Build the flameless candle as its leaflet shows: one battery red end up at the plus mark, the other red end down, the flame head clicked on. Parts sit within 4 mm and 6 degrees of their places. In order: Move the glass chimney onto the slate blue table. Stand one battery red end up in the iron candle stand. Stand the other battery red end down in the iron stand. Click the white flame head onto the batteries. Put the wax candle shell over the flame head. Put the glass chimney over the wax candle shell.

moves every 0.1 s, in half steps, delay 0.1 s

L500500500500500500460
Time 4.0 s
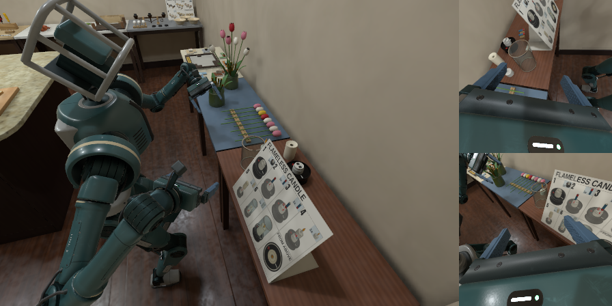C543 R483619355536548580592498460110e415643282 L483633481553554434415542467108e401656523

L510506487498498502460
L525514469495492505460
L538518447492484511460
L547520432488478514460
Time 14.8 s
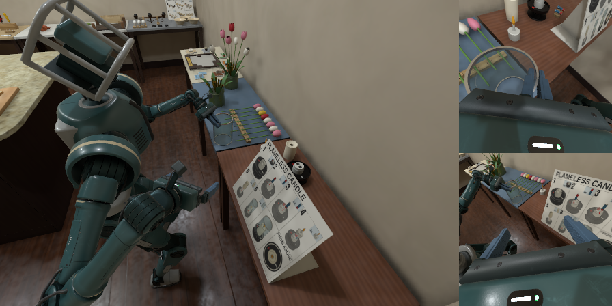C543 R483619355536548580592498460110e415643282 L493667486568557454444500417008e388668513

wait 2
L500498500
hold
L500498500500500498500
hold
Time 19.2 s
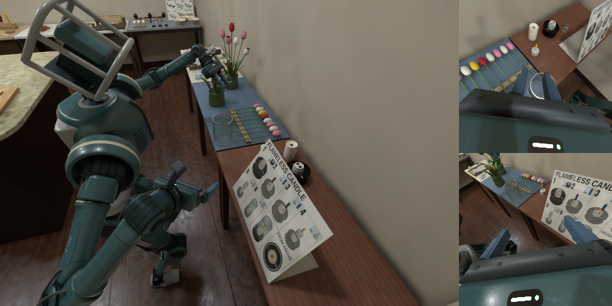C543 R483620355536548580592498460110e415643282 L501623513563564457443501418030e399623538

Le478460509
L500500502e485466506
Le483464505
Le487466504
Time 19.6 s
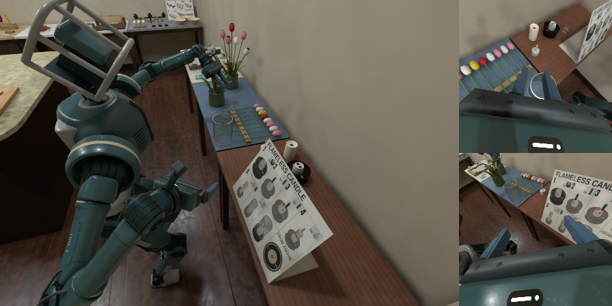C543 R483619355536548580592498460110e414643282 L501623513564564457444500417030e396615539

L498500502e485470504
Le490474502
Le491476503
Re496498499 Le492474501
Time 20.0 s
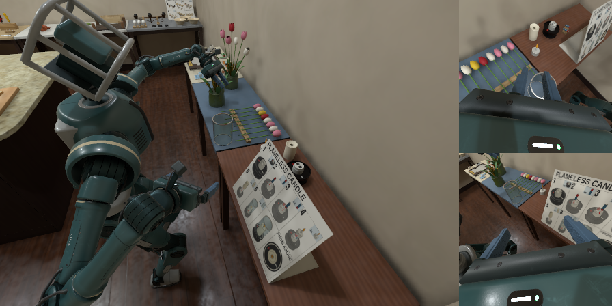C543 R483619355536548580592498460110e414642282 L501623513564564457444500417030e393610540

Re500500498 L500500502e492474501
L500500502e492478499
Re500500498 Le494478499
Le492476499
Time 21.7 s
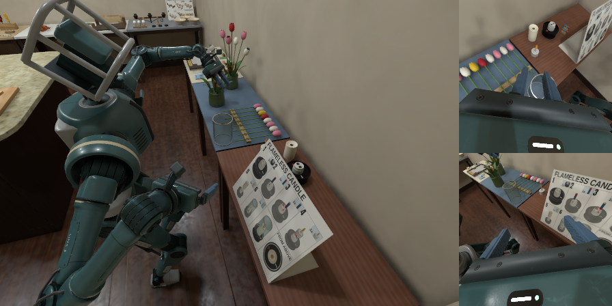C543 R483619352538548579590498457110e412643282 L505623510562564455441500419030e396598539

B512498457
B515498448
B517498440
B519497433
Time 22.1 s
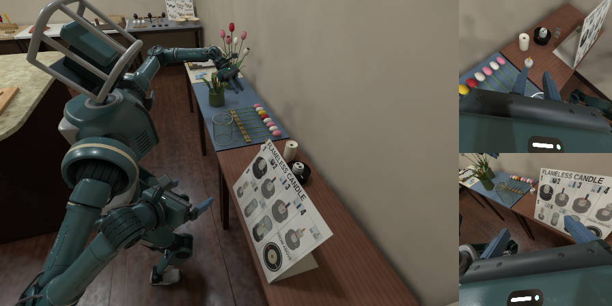C543 R480619338551548571582498443110e400643281 L529623490553564445428500430030e422598538

B521496427
B522496423
B523496420
B523495418
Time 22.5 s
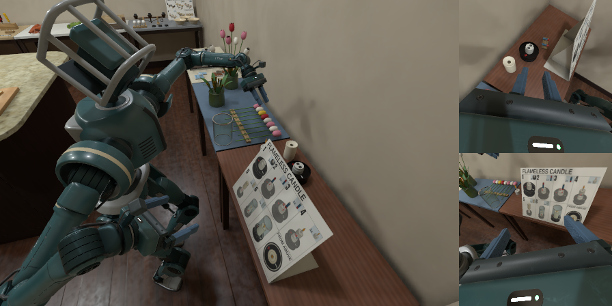C543 R473619323564548560569498428110e382643283 L551623462541564436416500446030e460598529

B523495417
B522495419
B522496421
B521496425
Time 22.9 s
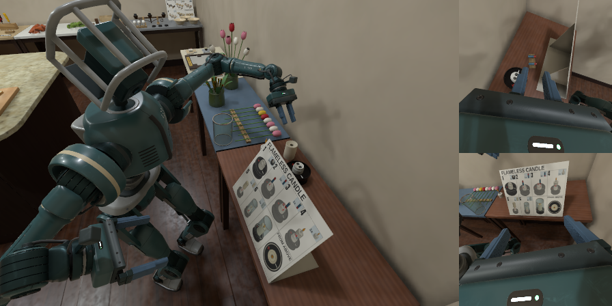C543 R460619305578548541547498412110e363643289 L572623418523564427405500470030e498597509

B519497431
B517497438
B516498445
B513498454
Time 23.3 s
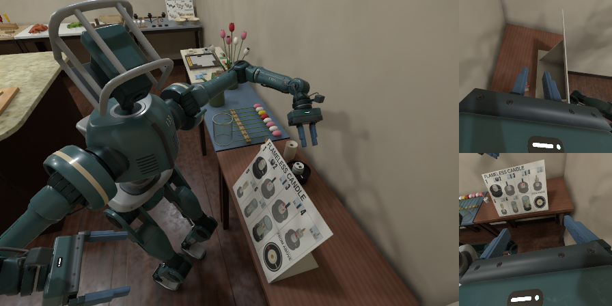C543 R450619296583548528533498406110e350643298 L578623390511564424401500486030e523597488

B510498463
B507499474
B505500484
hold
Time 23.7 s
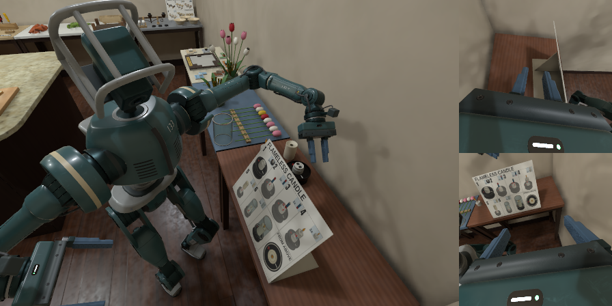C543 R444620292585548521525498403110e345643302 L580623375505564424400500494030e533597478

hold
hold
hold
hold
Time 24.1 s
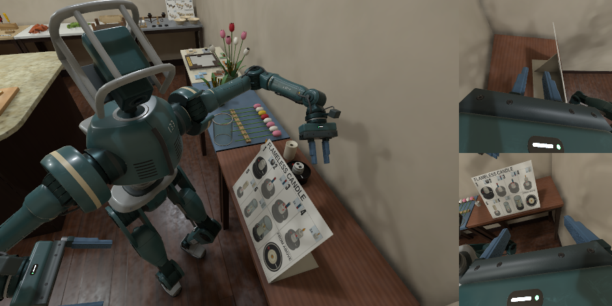C543 R444620292585548521525498403110e345643302 L580623375505564423400500494030e533598478

E504500
E520500
E549500
E584500
E615500
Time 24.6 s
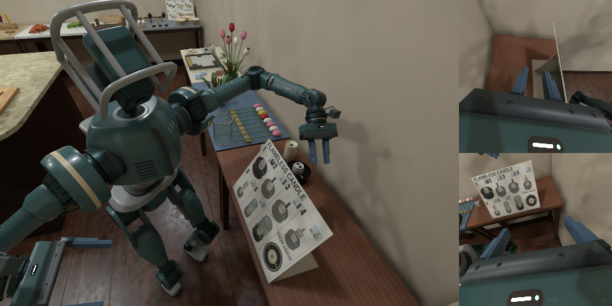C543 R444619292585548521525498403110e345643302 L580623375505564423400500494030e533598478

E637501
E647501
E645501
E630500
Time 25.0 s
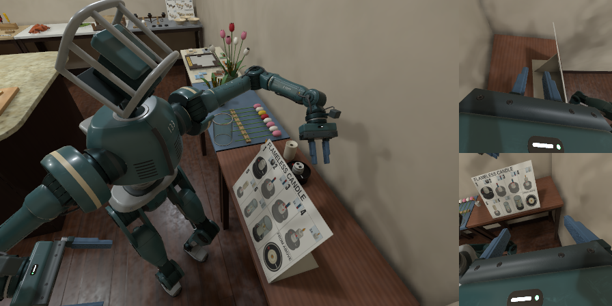C543 R444619292585548521525498403110e345643302 L580623375505564423400500494030e533598478

E603500
E567500
hold
hold
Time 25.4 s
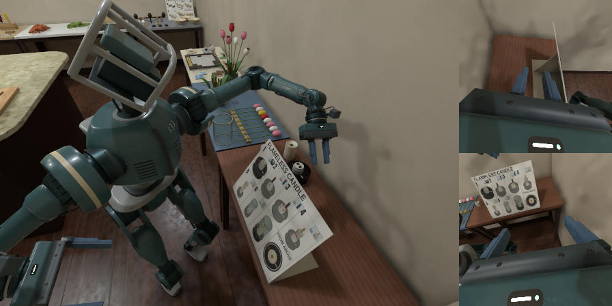C543 R444619292585548521525498403110e345643302 L580623375505564423400500494030e533598478

hold
hold
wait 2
L503524503503508497497
L505552508507516494500
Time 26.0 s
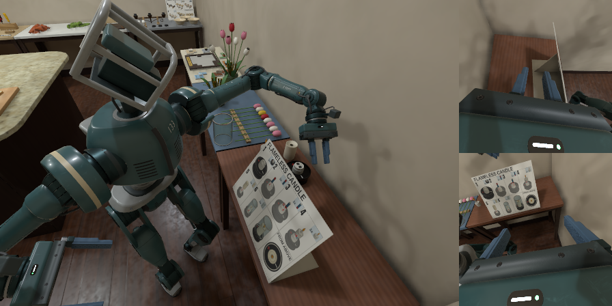C543 R444619292585548521525498403110e345643302 L580624375504564424400501495030e534598477

L508576514510522491500
L511584517513526488500
L514592514516530485500
L518594509516530485500
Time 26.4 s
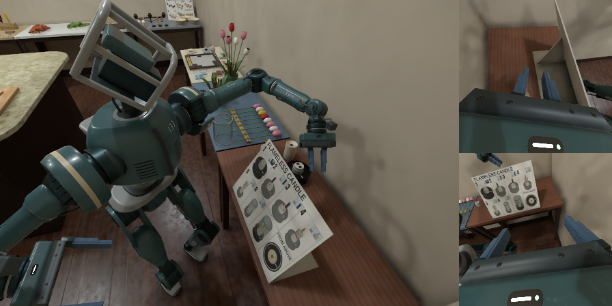C543 R444619292585548521525498403110e345643302 L582639377497570429401508512027e536601474

L523598502518528486500e529502453
L525596497520526486500e532506444
L525588490522526487500e533510436
L520582488526524488500e530510432
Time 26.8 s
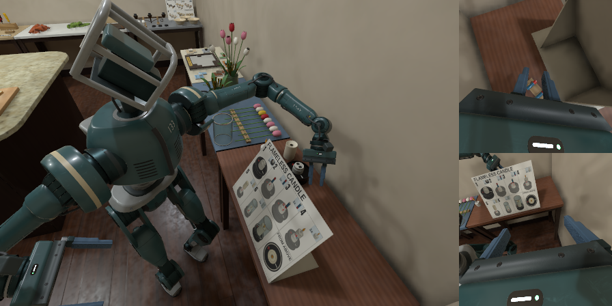C543 R444619292585548521525498403110e345642302 L587660377491579440407514533027e543602463

L515566489526524488500e526502433
L510550491525524490500
L504538495525524490500
L500530500527524491500
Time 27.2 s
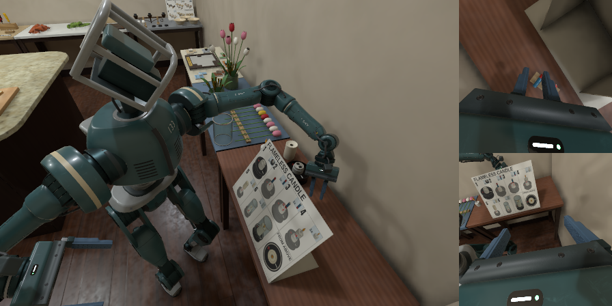C543 R444619292585548521525498403110e345643302 L589674374487590459417513554027e547603450

L496522505525524490500
L492518510524524492500
L489516513524524492500
L491514514524524492500
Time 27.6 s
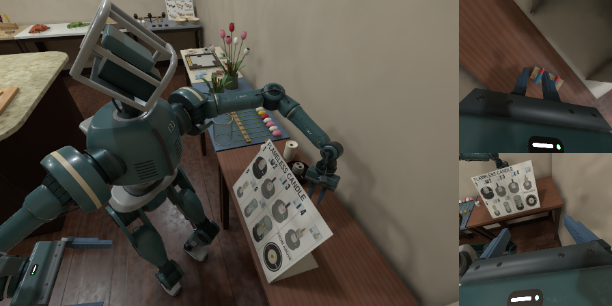C543 R444619292585548521525498403110e345643302 L588678376488597478429507570027e548602443

L491516514520522493500
L491518512517520494500
L493520508513514494500e504512489
L497516503510510497500
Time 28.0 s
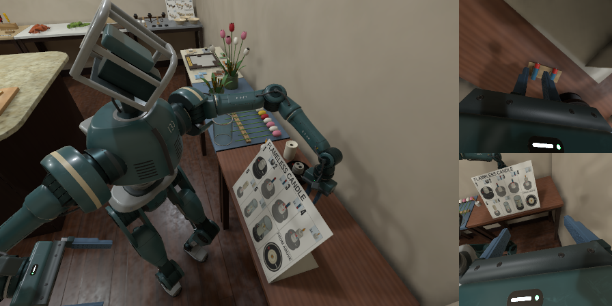C543 R444619292585548521525498403110e345642302 L586682378491599492439501579027e549602439

L499510502
L500504500
hold
hold
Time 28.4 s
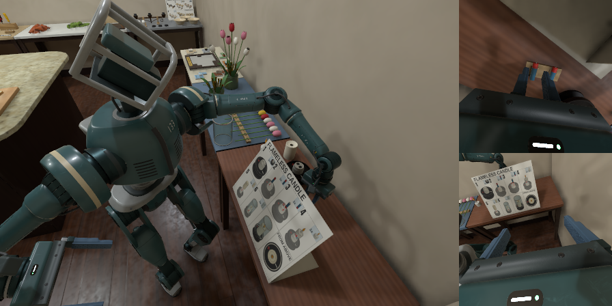C543 R444620292585548521525498403110e345642302 L586684379491599495441499581027e549603438

L496520499
L493538497499502497500
L493548497
L494546498
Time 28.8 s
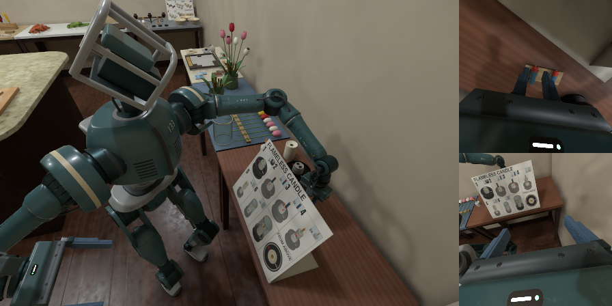C543 R444619292585548521525498403110e345642302 L585690378492600494442500581027e549605438

L496540499
L497530497
L499518497
L498510499
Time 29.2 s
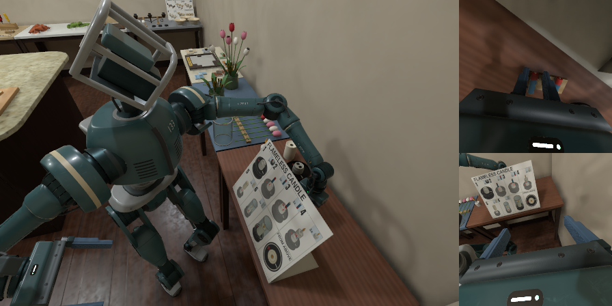C543 R444619292585548521525498403110e345642302 L584697378492600494442500581027e549609436

L500506500
hold
hold
hold
L500498500500500500473
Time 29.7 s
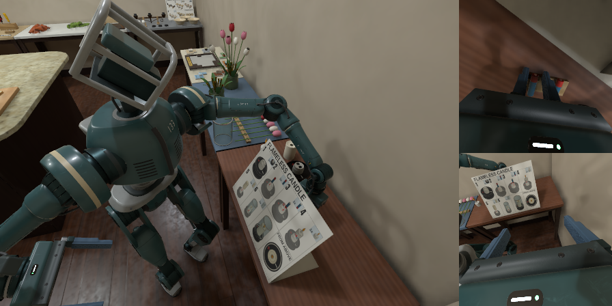C543 R444619292585548521525498403110e345642302 L584697378492600494442500581027e549609436

hold
hold
hold
hold
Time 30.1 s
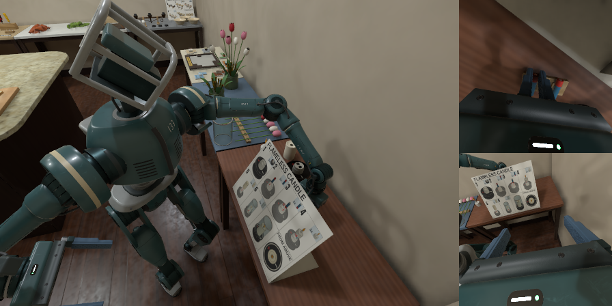C543 R444619292585548521525498403110e345642302 L584697378492600494442500581012e549609436

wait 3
L500484500496498500500
L498470499490496503500
L496466500481490505500
L493474502472484511500
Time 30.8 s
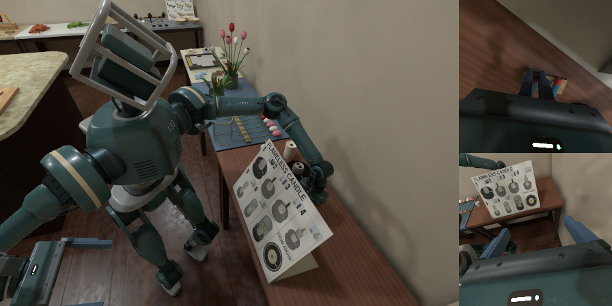C543 R444619292585548521525498403110e345642302 L584693378491599489440503580012e549608441

L492480503467482513500
L492482503467482513500
L492482503467480513500
L494482504468480516500
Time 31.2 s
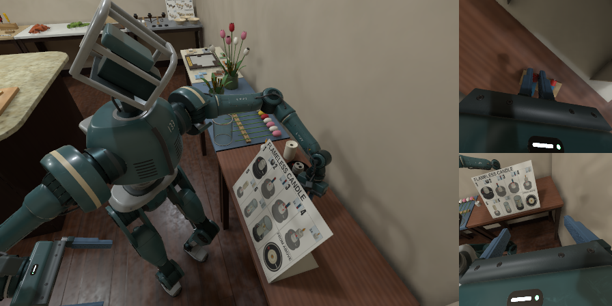C543 R444619292585548521525498403110e345642302 L583689378485593466429514569012e546610453

L497480503468480516500
L499476502470480516500
L500472500470480516500
L501468498472478517500
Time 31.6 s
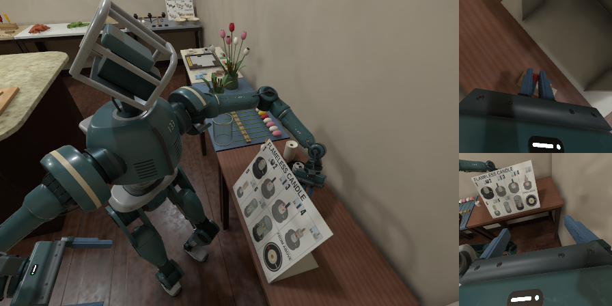C543 R444619292585548521525498403110e345642302 L582683379481579441417519552012e543613462

L506464496474478518500
L508458495474476518500
L511450494475476520500
L514444492477474521500
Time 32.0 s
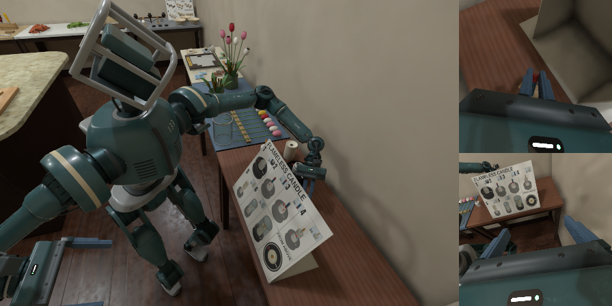C543 R444619292585548521525498403110e345642302 L583675378483566427408516536012e540614468

L520436493479472520500
L521432495483470517500
L523430500484466513500
L523434507488464510500
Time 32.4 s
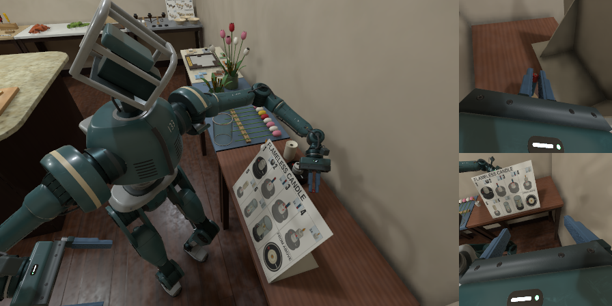C543 R444619292585548521525498403110e345642302 L588660377493552415401505511012e537613473

L523442517489462506500
L519452524491462501500
L516464532491462496500
L511474538490462494500
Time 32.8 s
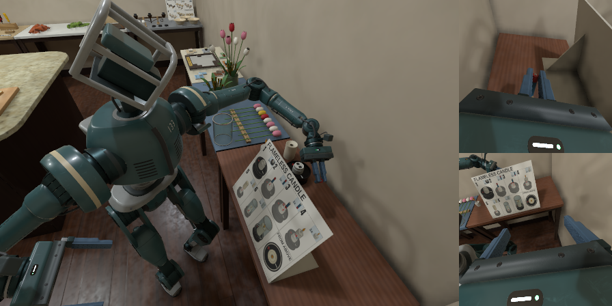C543 R444619292585548521525498403110e345642302 L592650381513547413401503487012e531610482

L506486545490462492500
L503494548491464490500
L500500549490464488500
L498504551490466488500
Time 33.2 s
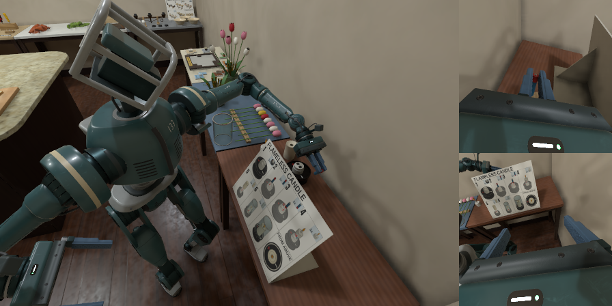C543 R444619292585548521525498403110e345642302 L593648390539539417409507460012e521610492

L498504540490476492500
L498502523493486495500
L497502514495490496500
Re498500499 L498504516498490495500e492486505
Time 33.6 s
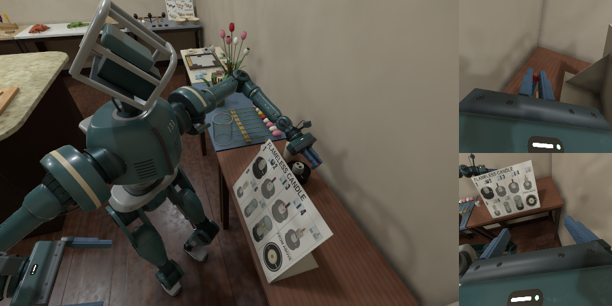C543 R444619292585548521525498403110e345642302 L593648398554531422417509445012e516609496

L501506520498488495500e493482502
L499508519498488495500e493484502
L497506525496486494500e490484505
L495512541491478490500e486488509
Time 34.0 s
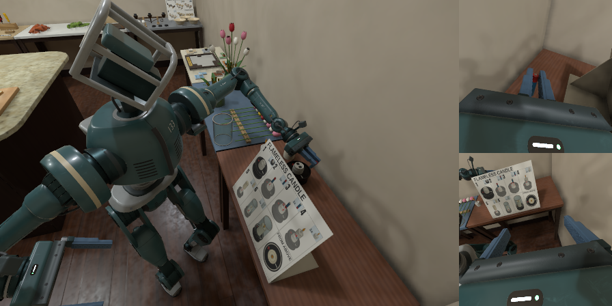C543 R444620292585548521525498403110e344642302 L593650402563527427423510437012e514606497

L493518553488470487500
L490524558484466485500
L488528560485466484500
L488530560485468484500
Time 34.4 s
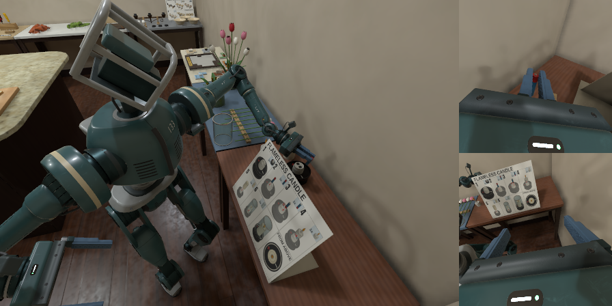C543 R444619292585548521525498403110e344642302 L591655414580513442441509420012e513605498

L489530558485468484500
L488532553483468483500
L490532548483468483500
L493528536486472486500
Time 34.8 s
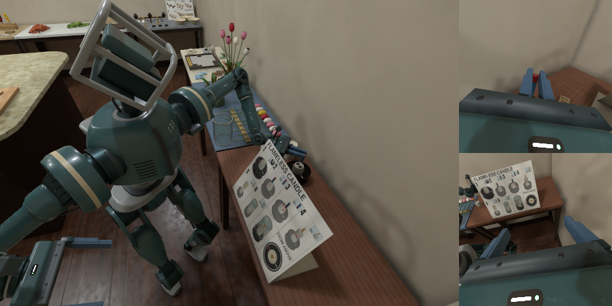C543 R444619292585548521525498403110e344642302 L589661424591499459459505409012e517609495

L495522524489478489500
L497520514492486493500
L500516506496492494500
hold
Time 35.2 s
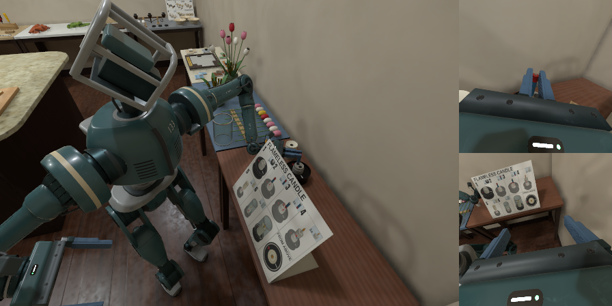C543 R444619292585548521525498403110e344642302 L588666429596490473472501404012e521615491

hold
hold
L501500498499500502500
L503502499497500503500
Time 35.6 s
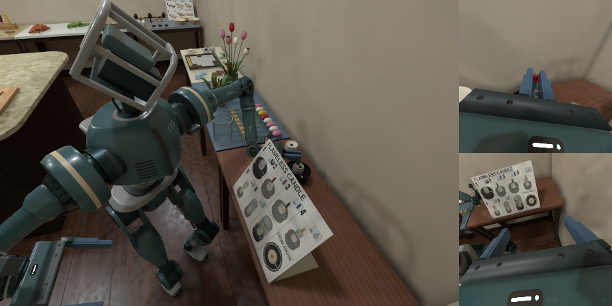C543 R444619292585548521525498403110e344642302 L588667429596490473473500404012e522615491

L503504499497500503500
L503508499
L500510500
L500512500
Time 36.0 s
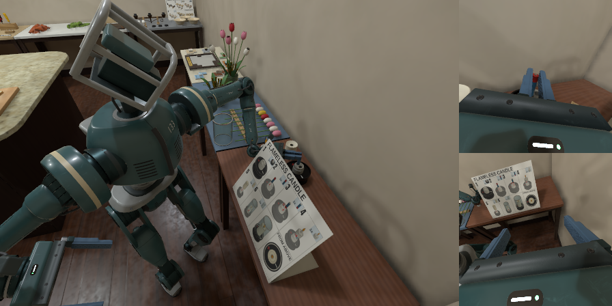C543 R444619292585548521525498403110e344642302 L589668429596491473473498404012e522616490

L498512499
L500512500
L500512500
L500512500
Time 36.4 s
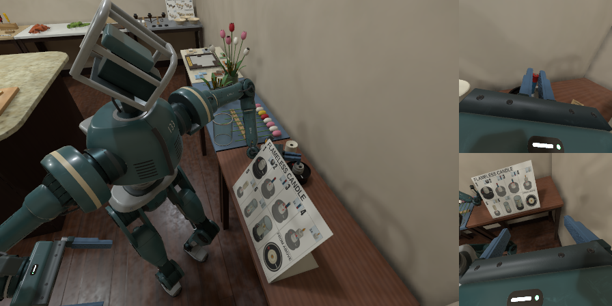C543 R444619292585548521525498403110e344642302 L589671429596491473473499404012e523617489

L500512500
L500512500
L500512500
L498512499
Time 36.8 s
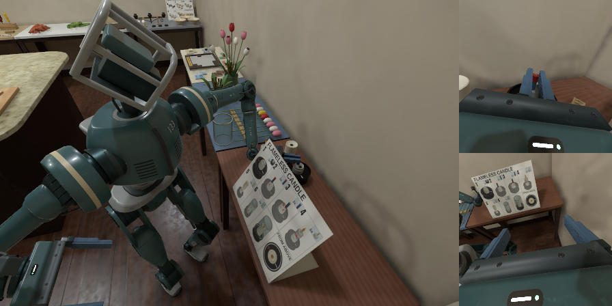C543 R444619292585548521525498403110e344642302 L589673429596491473473498404012e524619488

L500512500
L500512500499502502500
L500510500
L498508499
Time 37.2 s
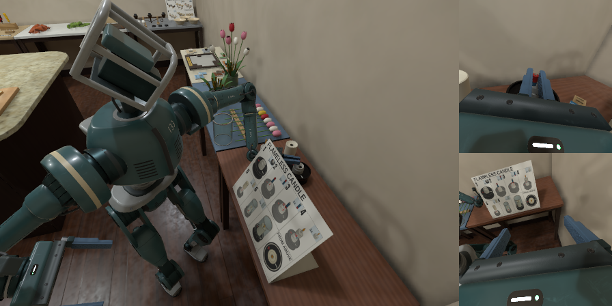C543 R444619292585548521525498403110e344642302 L589676429596491473473498404012e525620488

L498506499
L498504499500500500500
hold
hold
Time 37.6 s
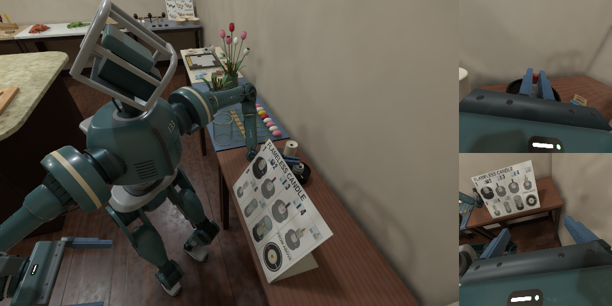C543 R444619292585548521525498403110e344642302 L589676429596491473473498404012e525621487

L500500500500500500510
L500500500500500500507
hold
hold
hold
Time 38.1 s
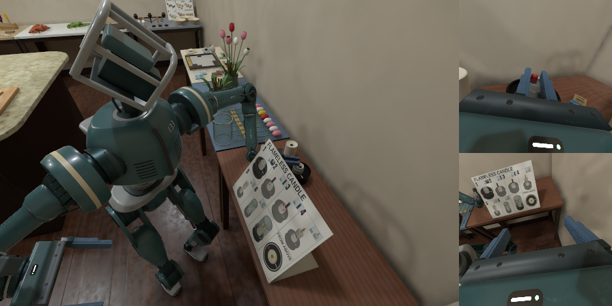C543 R444619292585548521525498403110e344642302 L589676429596491473473498404019e525621487

hold
L496478500
L499458502499498502500
L528450506494494515500
L560456510487492527500
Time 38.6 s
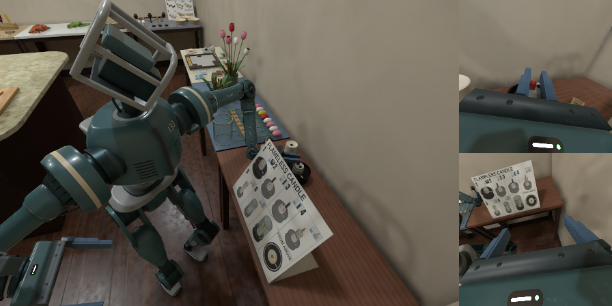C543 R444619292585548521525498403110e344642302 L590670429597494475475496403019e522616490

L573472506483490532500
L568488500481490533509
L558500494481490533500
L547506490481492533500
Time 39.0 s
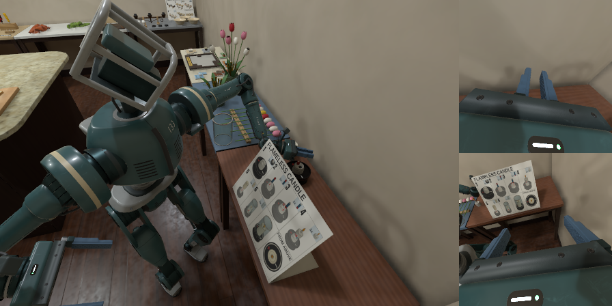C543 R444619292585548521525498403110e344642302 L605666429597515481484478404019e521612492

L534510483479492533500
L528510483479492533500
L519512479481494533500
L513514477483496534500
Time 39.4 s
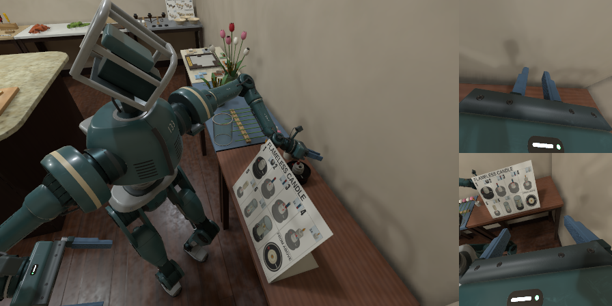C543 R444619292585548521525498403110e344642302 L611668425592535481496462408028e522612490

L507516475482496536500
L502516473484496537500
L496516471484498537500
L492518471486498537500
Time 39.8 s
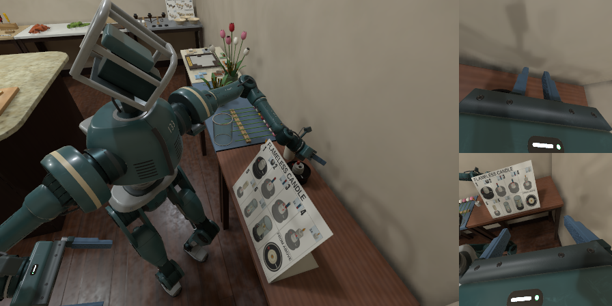C543 R444619292585548521525498403110e344642302 L611671419579557476510450414028e525613488

L490518470488498538500
L485518471489498539500
L482516469491498539500
L479516471493498540500
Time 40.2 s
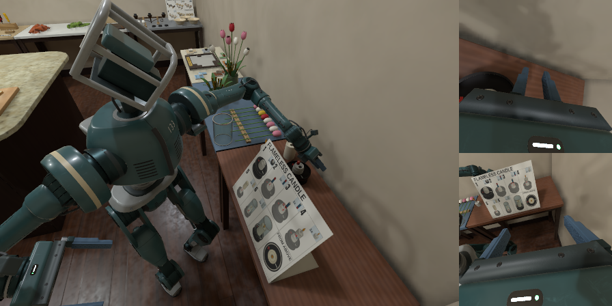C543 R444619292585548521525498403110e344642302 L608674412561575473525450417028e528614485

L478516468495498541500e525500473
L475516469496498539500
L473514470498498538500
L472514472500498539500
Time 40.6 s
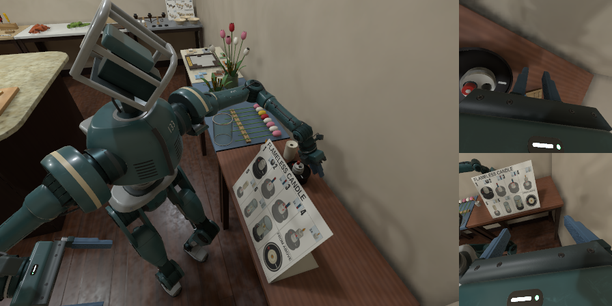C543 R444619292585548521525498403110e344642302 L603677406538588472539457419028e533615479

L472512472502496539500
L471512474504496540500
L473512477505496538500
L474510479507496539500
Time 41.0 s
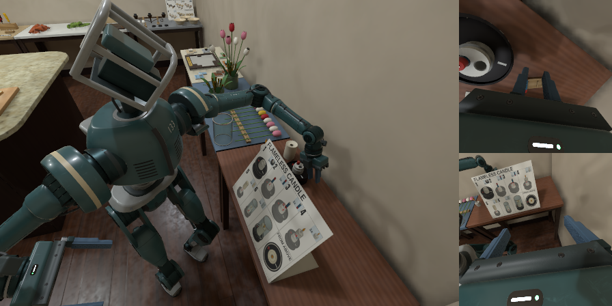C543 R444619292585548521525498403110e344642302 L598680401515595474550470419028e539616471

L473512481509496538500
L475512482510494536500
L480512486509494531500
L485510490509496527500
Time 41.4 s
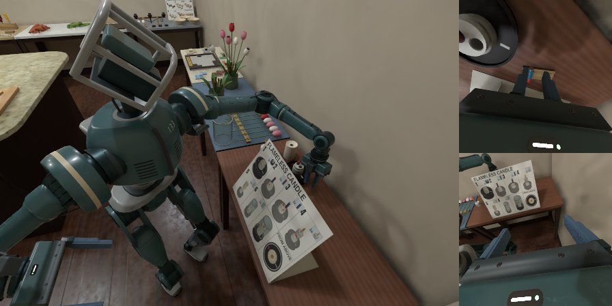C543 R444619292585548521525498403110e344642302 L593682398491598481558490419028e543619460

L487508495507496520500
L493506497506498513500
L496504500
L498502499501500503500
